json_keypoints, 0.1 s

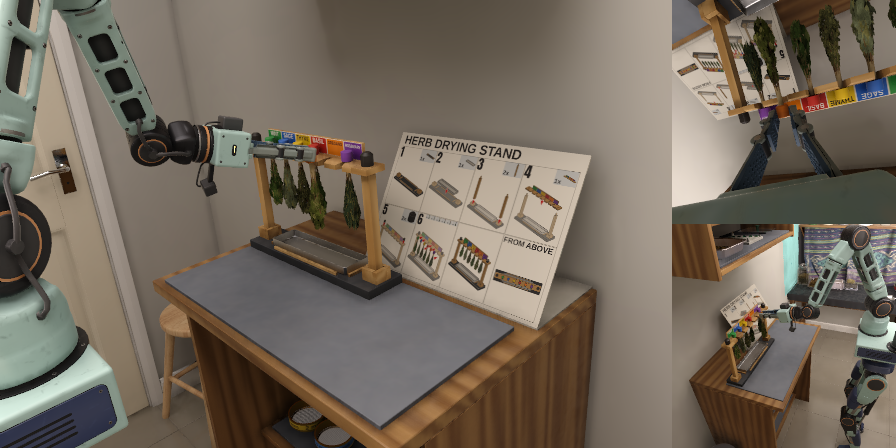R 584 159 286, 94 -19 -28, 19 98 -1, 20. Base. Camera -26 -653 529, 60 72 -36, 74 -67 -10
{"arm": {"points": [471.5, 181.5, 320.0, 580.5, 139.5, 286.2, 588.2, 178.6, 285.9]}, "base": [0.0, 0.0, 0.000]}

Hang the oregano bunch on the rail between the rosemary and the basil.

{"arm": {"points": [476.0, 181.6, 320.5, 585.2, 140.6, 286.7, 592.5, 177.7, 286.4]}}
